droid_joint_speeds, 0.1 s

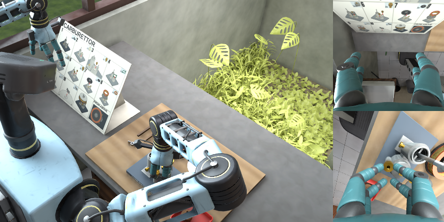R joints 119 39 -121 120 104 -69 43, 392 -123 103, 0 0 -100, 87 49 0, 17, tips 19 -16 130, 19 17 130, -19 11 129, -19 -11 129. L joints 11 106 9 106 -69 104 -72, 371 432 274, 0 0 -100, 0 -100 0, 112, tips 19 66 131, 19 -66 131, -19 -66 131, -19 66 131. Torso joints 640. Base. Camera -143 -593 1054, 55 48 -69, 69 -73 4

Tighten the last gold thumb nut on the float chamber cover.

[0.23, 0.01, -0.16, 0.25, 0.00, 0.17, 2.42, 0.99, 0.000, -0.011, 0.004, 0.000, 0.000, 0.000, 0.000, 0.006, 0.012, 0.000, -0.006, 0.012, 0.00, 0.00, 0.00, 0.00, 0.00, 0.00, 0.00, 0.00, 0.000, 0.000, 0.000, 0.000, 0.000, 0.000, 0.000, 0.000, 0.000, 0.000, 0.000, 0.000, -0.001, 0.000, 0.000, 0.00]
